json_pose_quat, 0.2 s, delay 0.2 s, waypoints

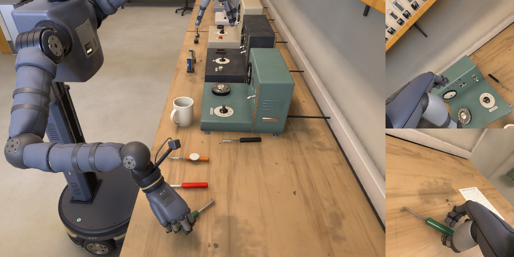R 535 -581 24, 12 12 -98, 71 -70 0, 23, tips 15 28 124, 24 67 125, 6 65 126, -10 40 66, -22 39 60. L 603 -39 380, 0 0 -100, -100 0 0, 96, tips 15 12 123, 21 -106 124, 4 -106 125, -13 -107 122, -28 -104 102. Camera 606 -1004 655, -7 79 -60, 100 8 -1
{"right": {"position": [0.535, -0.581, 0.024], "rotation": [0.034, -0.919, -0.383, -0.080], "gripper": 0.023, "thumb": [0.015, 0.028, 0.124], "index": [0.024, 0.067, 0.125], "middle": [0.006, 0.065, 0.126], "ring": [-0.010, 0.040, 0.066], "little": [-0.022, 0.039, 0.060]}, "left": {"position": [0.603, -0.039, 0.380], "rotation": [0.000, 0.708, -0.707, 0.000], "gripper": 0.096, "thumb": [0.015, 0.012, 0.123], "index": [0.021, -0.106, 0.124], "middle": [0.004, -0.106, 0.125], "ring": [-0.013, -0.107, 0.122], "little": [-0.028, -0.104, 0.102]}}

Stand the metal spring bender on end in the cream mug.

{"right": {"position": [0.534, -0.581, 0.019], "rotation": [0.033, -0.920, -0.383, -0.080], "gripper": 0.011, "thumb": [0.015, 0.035, 0.125], "index": [0.024, 0.061, 0.125], "middle": [0.006, 0.056, 0.125], "little": [-0.021, 0.039, 0.059]}}
